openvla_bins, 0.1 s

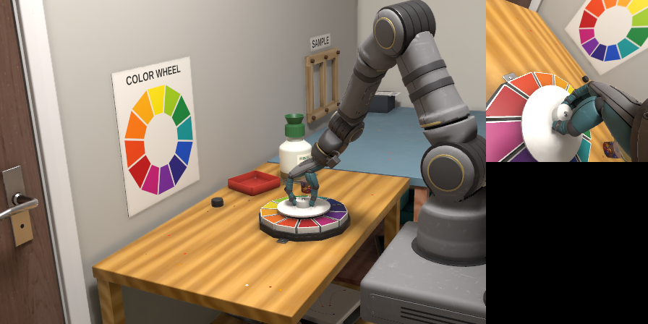R 143 94 1380, 6 96 29, -91 -6 41, 27, tips 13 18 105, 17 57 105, 3 58 105. Base. Camera 552, -6 -96 -29

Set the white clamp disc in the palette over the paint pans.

128 130 128 128 128 128 39 128 128 128 128 128 128 128 128 128 128 128 128
